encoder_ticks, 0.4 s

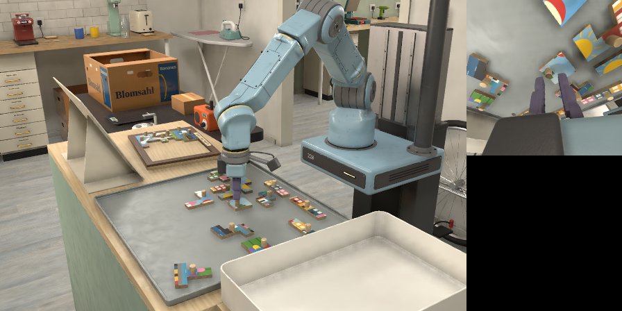R joints -32 48 -20 89 5 55 24, 604 189 911, 0 -1 -100, -56 -83 1, 21. Torso joints 542. Base. Camera 1135 1109 1417, -46 -81 -36, -86 50 -2
1687,2595,1819,3056,2109,2674,2317,21,542,0,0,2048

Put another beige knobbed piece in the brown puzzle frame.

1688,2602,1822,3061,2117,2660,2317,21,542,0,0,2048
